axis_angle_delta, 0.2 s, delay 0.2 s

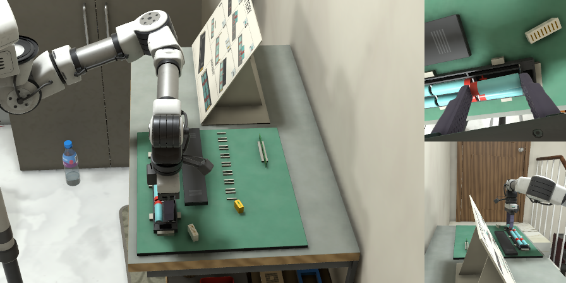R 469 -391 54, 3 9 -100, -36 -93 -9, 64. Camera 55 -1405 1115, 36 69 -63, 90 -44 2

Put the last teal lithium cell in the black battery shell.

position: -0.1 -0.2 -0.6; rotation: -1.00 -0.03 0.01 0.3; gripper: 5.7
